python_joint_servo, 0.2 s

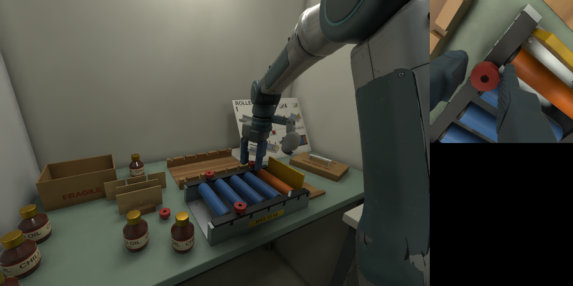R joints 24 19 99 0 61 -135, 512 -208 76, 1 0 -100, -93 -36 -1, 38. Torso joints 22. Base. Camera 60 212 377, 82 -46 -34, -48 -88 3
arm.servo_j([0.410, 0.339, 1.720, 0.005, 1.073, -2.351])
arm.gripper.move(0.038)
torso.move(0.022)
base.move(0.000, 0.000, 0.000)

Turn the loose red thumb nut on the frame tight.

arm.servo_j([0.410, 0.353, 1.700, 0.001, 1.078, -2.761])
